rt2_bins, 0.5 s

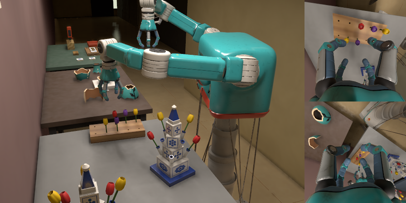R 381 -168 371, 0 -1 -100, -3 100 -1, 39, tips 0 -26 123, 26 0 123, 0 27 123, -26 0 123. L 548 77 204, 0 1 -100, -37 -93 0, 69, tips 0 45 123, 37 0 123, 0 -37 123, -37 0 123. Base. Camera 387 1239 679, -2 -92 -40, -100 2 0

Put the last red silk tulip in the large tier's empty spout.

0 127 127 128 128 128 126 175 128 128 128 128 128 128 128 128 128 128 128 128 128 98 72 127 128 103 170 128 118 128 122 128 127 128 134 127 134 128 127 128 128 128
